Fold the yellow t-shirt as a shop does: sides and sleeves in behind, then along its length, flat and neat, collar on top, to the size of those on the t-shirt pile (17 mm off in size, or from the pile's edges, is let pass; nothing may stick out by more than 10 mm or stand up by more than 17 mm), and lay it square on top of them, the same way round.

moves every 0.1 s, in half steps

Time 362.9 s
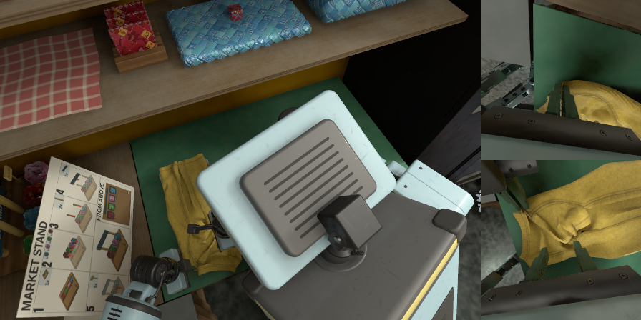C559 R475728314476597508465483592048e531670375 L455743295531593517464495593004e426685209

R541506463493502489500 L500502500495500516500
R538514464494500488500 L500502500494500518500
R534520466494500488500 L500500500493498519500
R528524471495500491500 L500502500491498518500
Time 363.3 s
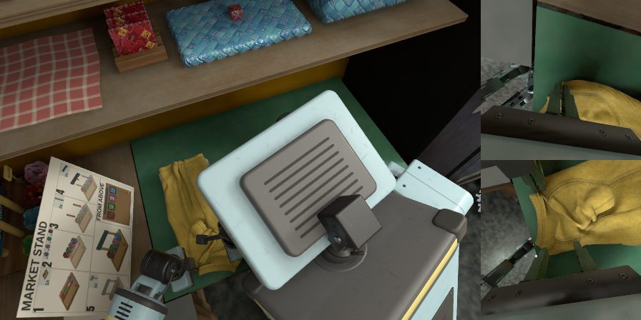C559 R483730307484599504464491593048e530673373 L455743295518597513464494593004e425685213

R521524476495500494500 L502502501492500517500e493494525
R513518483496500495500 L500500500495500514500
R509512489 L500500500498500509500
L500502500498500503500
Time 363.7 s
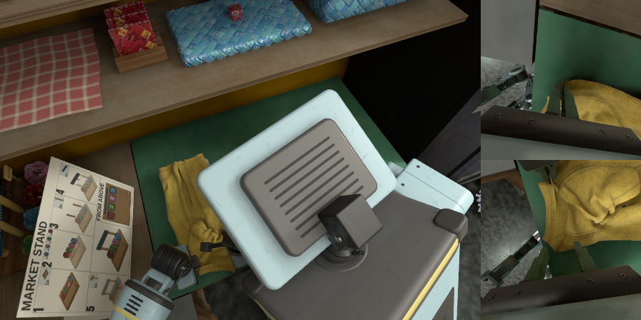C559 R487734303488599502464494593048e529676371 L455743295508599509464494593004e424685217

hold
L500500500
hold
R500500500
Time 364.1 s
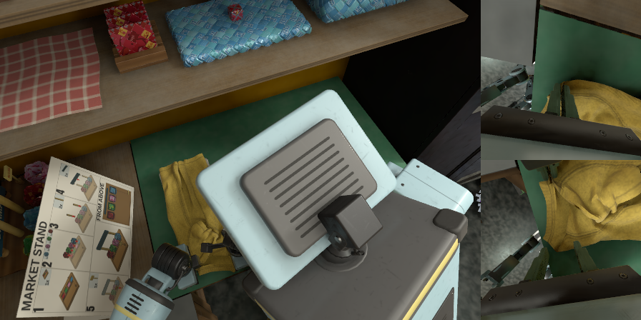C559 R487735302488599501464494593048e529676371 L455743295508599508464495593004e424685218

R501506498
R505512496
R508520496498500499500
R507526498
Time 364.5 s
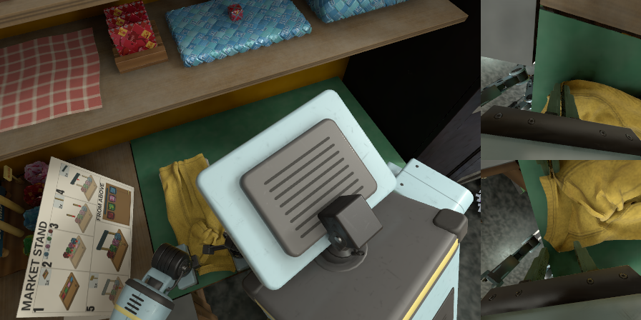C559 R488738302489599501464495593048e529678371 L455743295508599508464495593004e424685218

R503528500
R503528500
R501524498
R500516500
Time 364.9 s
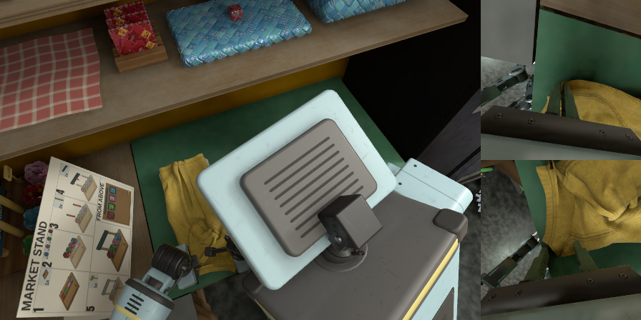C559 R488743302488599501464495593048e529682371 L455743295508599508464495593004e424685218

R500508500
hold
hold
R500502500
R500504500
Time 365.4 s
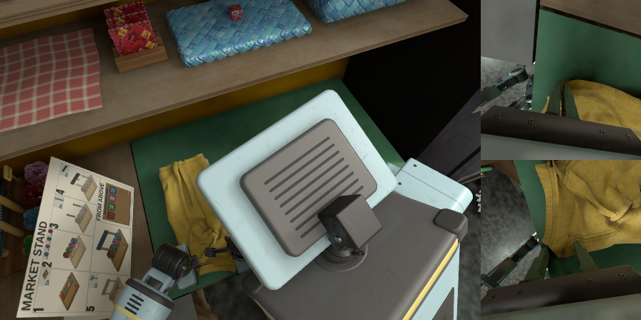C559 R488744302488599501464495593048e529682371 L455743295508599508464495593004e424685218

hold
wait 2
R500502500
R500504500
hold
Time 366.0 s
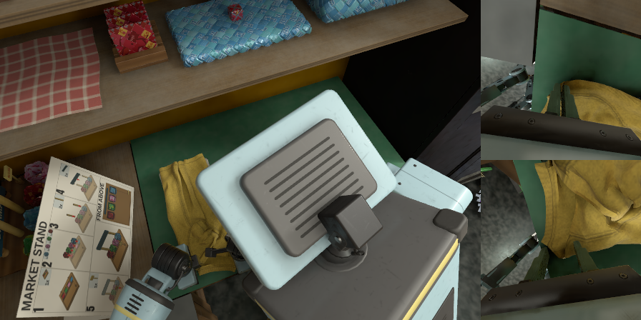C559 R488745302488599501464495593048e529683371 L455743295508599508464495593004e424685218

hold
R500502503500500500496
R499502504
R498502506500500500496e500492503
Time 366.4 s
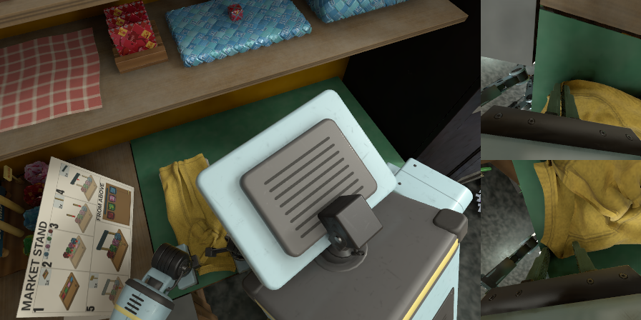C559 R488745302488599501464495593040e529683371 L455743295508599508464495593004e424685218

R498502506
R499502504500500500496
R498502506
R498502506500500500496
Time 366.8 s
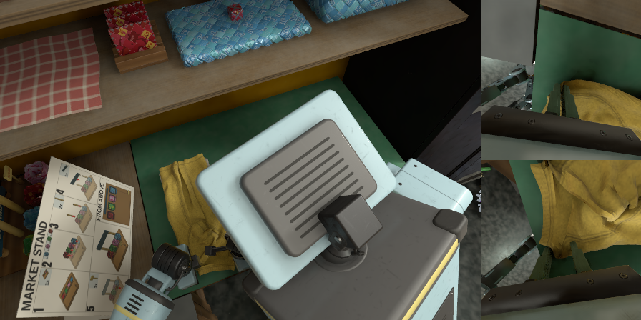C559 R488745303488599501464494593032e530681372 L455743295508599508464495593004e424685218

hold
R498502503498500499496
R498502506
R498502506500500500496
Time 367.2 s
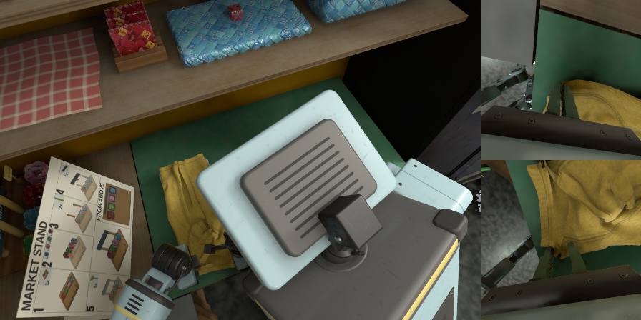C559 R488745304488599501464495593024e530681372 L455743295508599508464495593004e424685218

R499502504
R499502504500500500496
R498502506
R498502506500500500496
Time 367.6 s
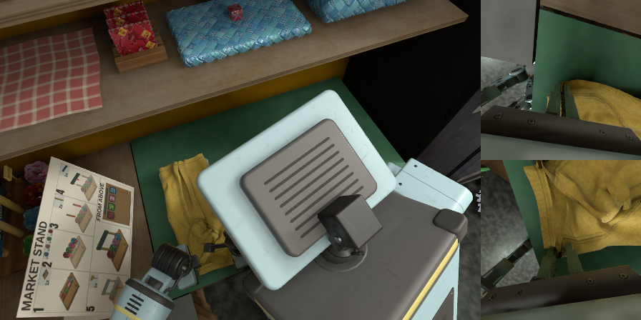C559 R487745305488599501464494593016e530681373 L455743295508599508464495593004e424685218

hold
R499502504500500500496
R498502506
R499502504498500499497
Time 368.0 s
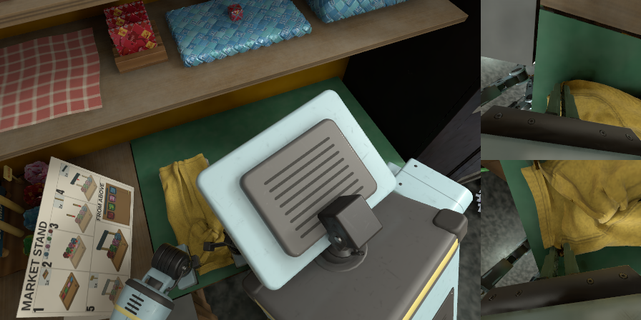C559 R487745306488599501464494593009e531681373 L455743295508599508464495593004e424685218

hold
R500502500500500500500
hold
hold
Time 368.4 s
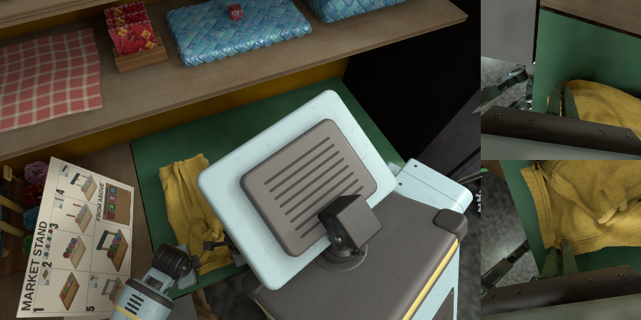C559 R487745306488599501464495593009e531681373 L455743295508599508464495593004e424685218

R500502500500500500497
hold
hold
hold
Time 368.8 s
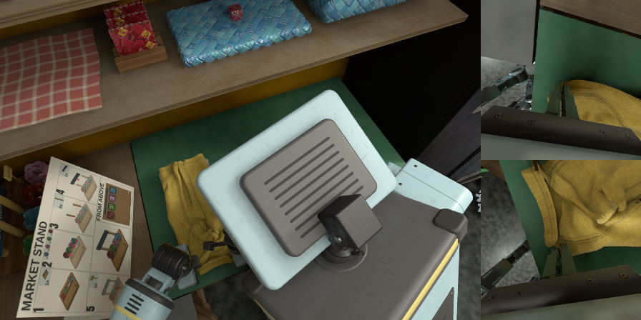C559 R487745306488599501464495593006e531681373 L455743295508599508464495593004e424685218

R500502500500500500497
hold
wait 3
R503500500498500499506 L500498500
R503494500 L501494498
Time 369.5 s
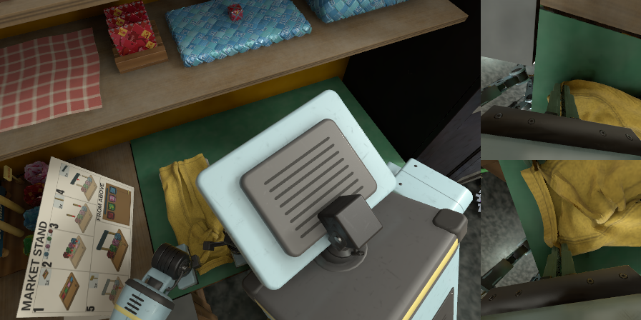C559 R487744306488599501465495593005e531681374 L455743295508599508464495593004e424685218

R502488497497500498500 L502486497496500499500
R504482495494500498500 L504482495494500498500
R504480495494500498500 L505482496492500497500
R505480494492500497500 L506482495492500497500
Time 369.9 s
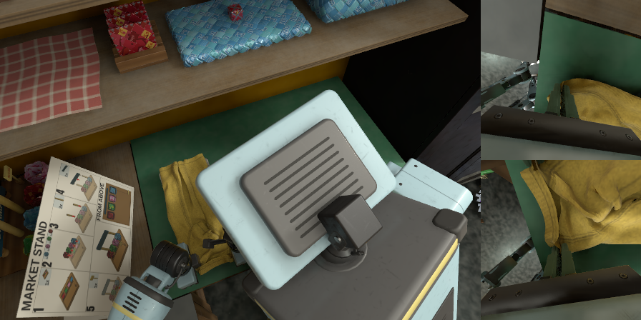C559 R488741305490599498465498594005e532680374 L456740294510599505464499593004e423684219

R507482491492500497500 L506484492494500498500
R509484489494500498500 L507486488494500498500
R508484486494500498500 L508488486492500497500
R511486486492500497500 L510488487492500497500
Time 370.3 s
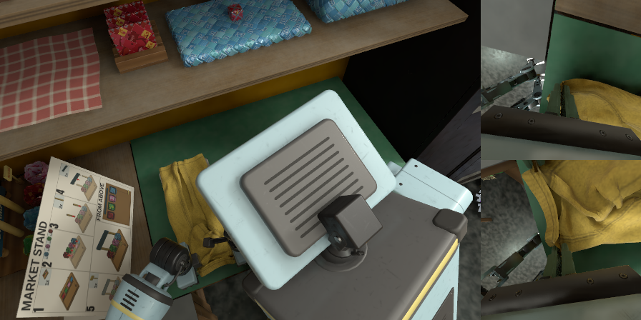C559 R489737303491599493465504593005e532680375 L458736292511599500464504593004e423682220

R509490489 L509492489
R505494494 L505496494497500500500
R502498497498498499500
R501500498 L501500498
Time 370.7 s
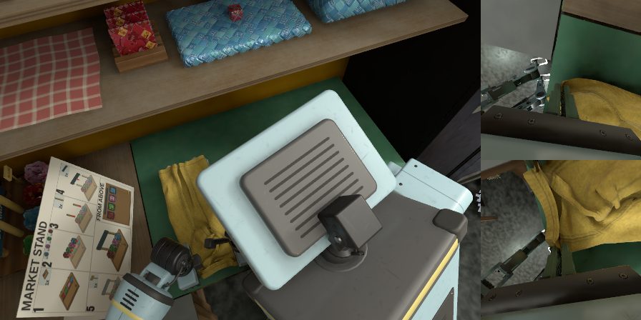C559 R491736301493599490464507593005e532680375 L459735290512599497464507593004e423682220

hold
hold
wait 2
R500498497 L501498498498500499500
R502496494497500500500 L502496494
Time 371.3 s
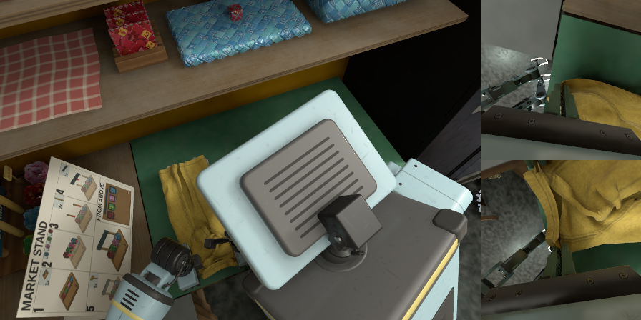C559 R491735301493599490464507593005e532680375 L459735290512599497464507593004e423682220

R502494494 L502494494498500499500
R502494494498500499500 L502494494
R501492496498500499500 L500494497498500499500
R500492500 L500492500
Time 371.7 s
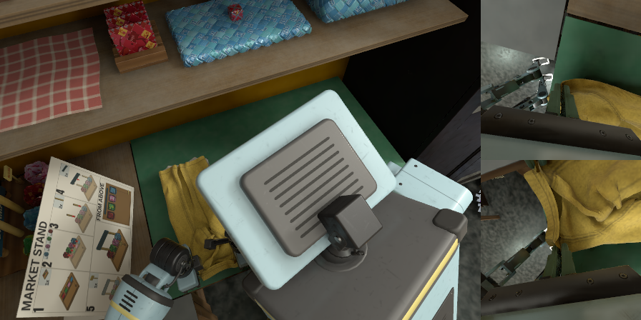C559 R491734300493599488464509593005e532680375 L459734289513599496464508593004e423681219

R499486504 L499484504
R498478506 L498478506
R495472509 L494472508
R493468512 L493468512
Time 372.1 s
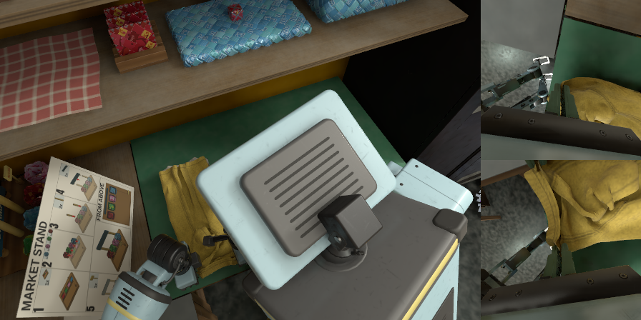C559 R490730301493599488464509593005e532678376 L459729290513599496464509593004e423680221

R491464515 L492464517
R490464520 L490462520499500502500
R489464524 L488464526498500503500
R488466529e510476513 L485468529496500505500e496478538
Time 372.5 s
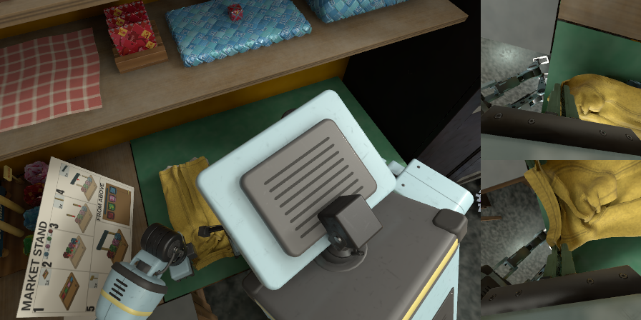C559 R488722305493599488464509593005e534674378 L457721294512599495464509593004e422677226

R486470532498500499500e513478515 L486470532496500505500
R483472535 L486472535496500505500
R485474536498502499500 L483474535496500502500
R485476536497502498500 L483478535
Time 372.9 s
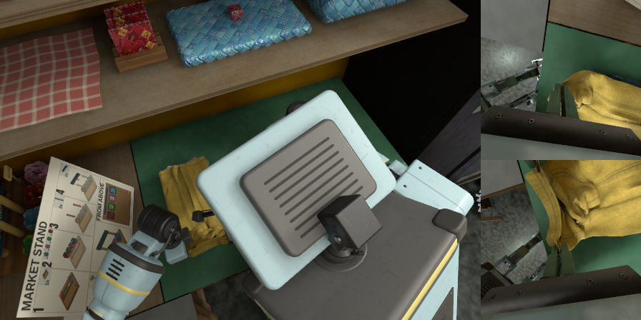C559 R485715313494599487465510593005e537670381 L453715302509599492464511593004e421673234

R483480538496500499500 L485480536497500500500
R483480538 L483480538497500500500e504476541
R484482541498500499500 L484482541496500499500e503470535
R484486541498500499500 L483486542e505478536
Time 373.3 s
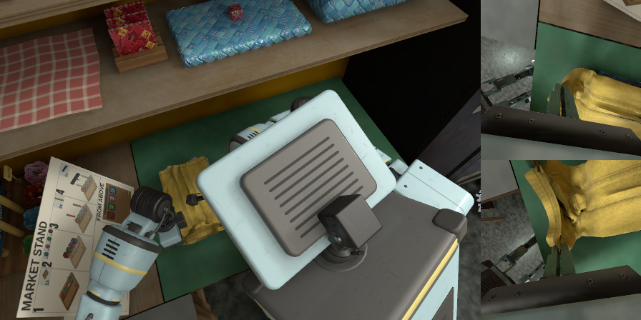C559 R481711321495599485465513593005e540668383 L450710310510599489464513592004e422669243

R484492541 L481492541e506488538
R483494542 L481496541
R484498543 L483498542500500500500
R484500543 L485498542
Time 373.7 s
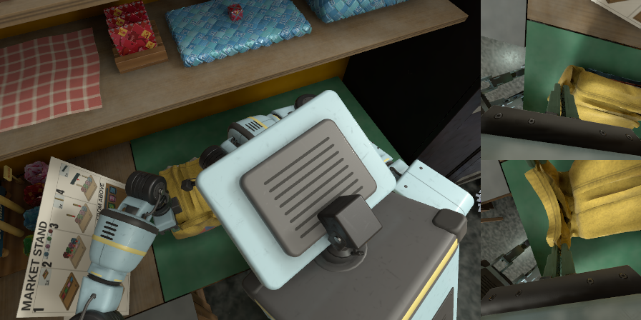C559 R477710331495599484465513593005e542668385 L446709319510599489464514592004e423667251

R484498543 L484498543
R484498543 L484500543
R484500543 L483500542
R485502542 L483500542
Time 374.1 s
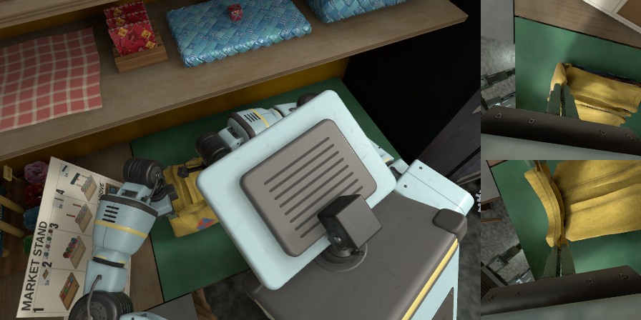C559 R474709340495599484465513593005e544669387 L442709329510599489464514592004e426667259

R485502542 L483504542
R484506541 L485508542
R484510541 L484512541502500501500
R484514541502500501500e503498502 L484514541503500502500
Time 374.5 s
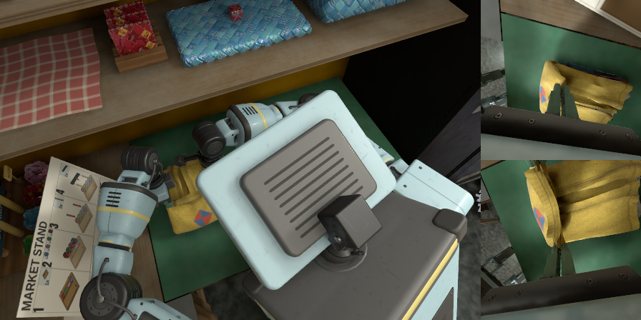C559 R470711349495599484465513593005e544670387 L439710338510599489464514592004e429667268

R485518542 L485516539
R487518540504500501500 L485518539503500502500
R485518539504500501500 L484518541504500501500
R485516539504500501500 L484518541504500501500
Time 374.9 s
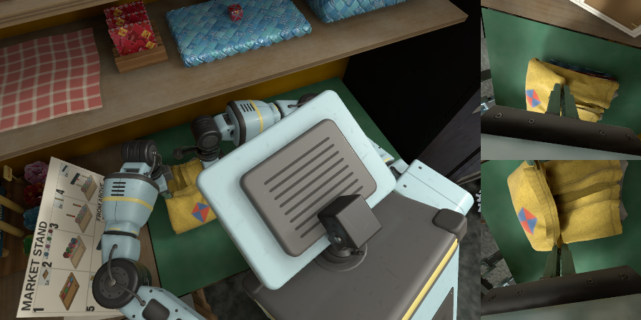C559 R467714358494599486464511593005e544670387 L435714347509599491464511593004e433668275

R486514537504500501500 L485516536503500502500
R486514535503500502500 L487514533503500502500
R489512527503500502500 L491512528504500501500
R491508521 L493510522503500502500
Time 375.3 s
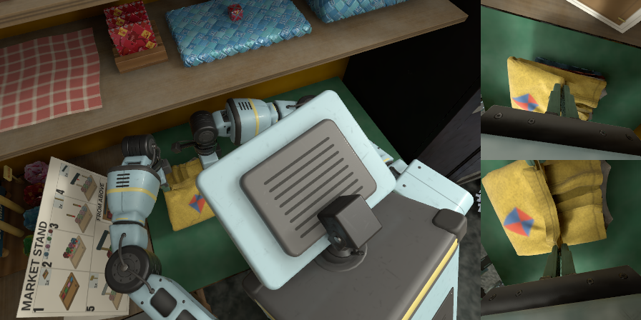C559 R464718366493599489464508593005e544672387 L432717355509599494464509593004e437669281

R495504514503500500500 L495504514503500502500
R498502509 L497502508
R499500504502500501500
L499500502
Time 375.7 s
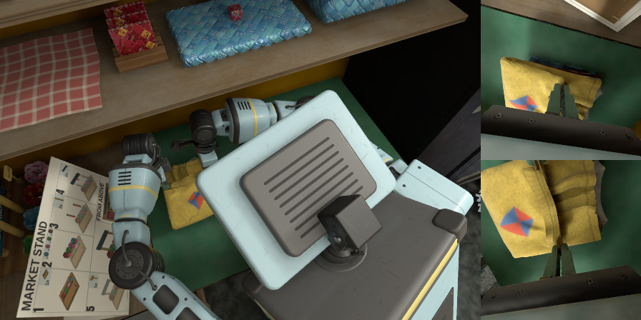C559 R463718368493599490464507593005e544672387 L432718357508600495464507593004e438669283

hold
L500500500
hold
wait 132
R499502504 L498502503
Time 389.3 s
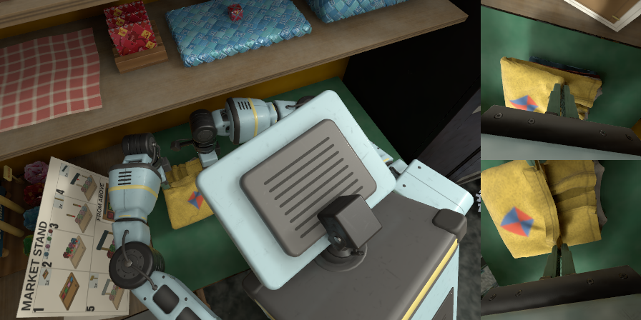C559 R463718368493599490464507593005e544672387 L431718357508600495464507593004e438669283

R497504508 L497502508
R493506515 L496506515502500501500
R493508522503500500500 L493508522
R492508524504500501500 L490510523503500502500
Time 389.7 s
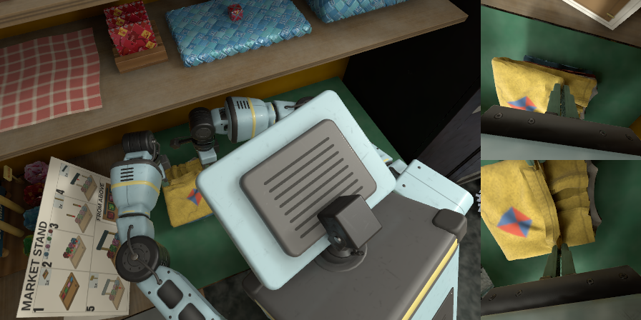C559 R462720372493599491464506593005e543672386 L430719360507600496464506593004e441670286

R492510524505500504500 L490510523504500501500
R490510523505500504500 L490510523504500501500
R492510524504500501500 L492510524506500502500
R493512522506500502500 L492512524506500505500
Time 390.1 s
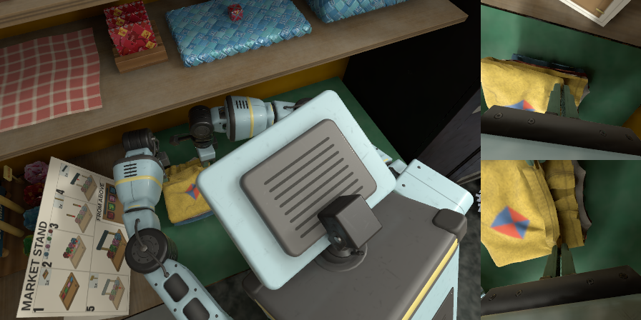C559 R460722377491599494464502593005e542673386 L428722365506600500464502593004e445670290

R491512521508500503500 L491512521506500502500
R495508516506500502500 L493508515506500502500
R495506509 L497506510
L496502505
